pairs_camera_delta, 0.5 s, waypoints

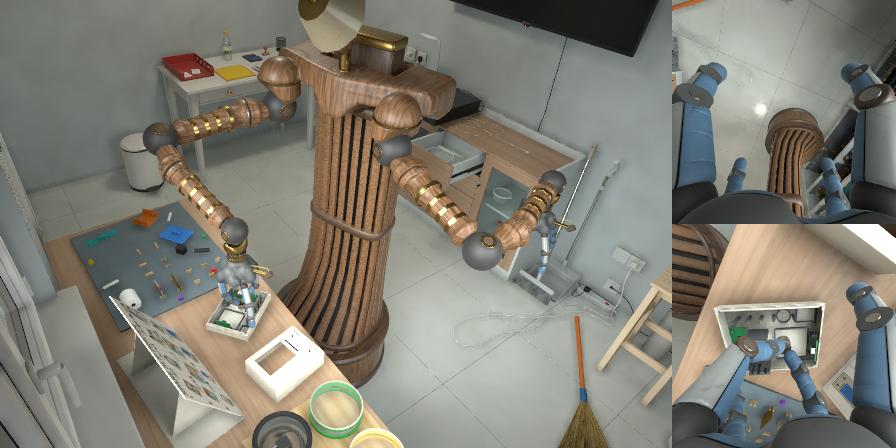R -318 252 1558, -5 82 57, -89 22 -40, 5, tips 0 -12 178, 116 0 177, 0 13 179, -124 0 174. L 684 87 1690, -6 78 62, 23 61 -75, 195, tips 0 110 179, 110 0 179, 0 -110 179, -110 0 179. Base. Camera 1279, 6 -79 -62

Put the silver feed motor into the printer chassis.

R: position x=+28 y=+25 z=+4 rotation rx=-0.4 ry=-1.0 rz=-0.8 grip=-5 thumb thumb_x=+0 thumb_y=+16 thumb_z=-10 index index_x=+0 index_y=+0 index_z=+0 middle middle_x=+0 middle_y=-26 middle_z=-18 ring ring_x=-5 ring_y=+0 ring_z=-4 | L: position x=+0 y=+0 z=+0 | base forward=+0 left=+0 turn_left=+0.0
